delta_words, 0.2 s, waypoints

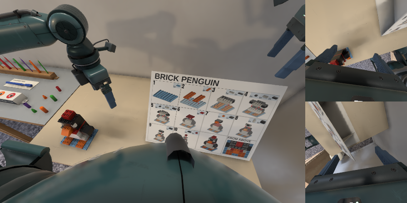R 361 177 298, 0 100 0, 42 0 91, 110. L -171 287 272, 0 100 -1, 70 -1 -72, 110. Base. Head 10 50. Camera 498, 0 76 64, 100 0 0

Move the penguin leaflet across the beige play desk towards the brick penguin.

done
